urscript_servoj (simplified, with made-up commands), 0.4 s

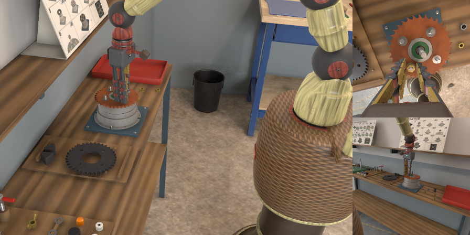R joints 1 25 28 76 2 50 11, 660 18 125, 0 -1 -100, -24 -97 1, 24. Torso joints 247. Base. Camera 373 1166 800, 7 -84 -54, -99 -12 6
servoj([0.0251, 0.4434, 0.4969, 1.3350, 0.0288, 0.8749, 0.1961])
rq_move(208)
set_torso([0.247])
set_base([0.000, 0.000, 0.0000])

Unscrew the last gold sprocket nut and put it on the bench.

servoj([0.0251, 0.4426, 0.4976, 1.3355, 0.0281, 0.8791, 1.0995])
set_base([0.000, 0.000, -0.0003])
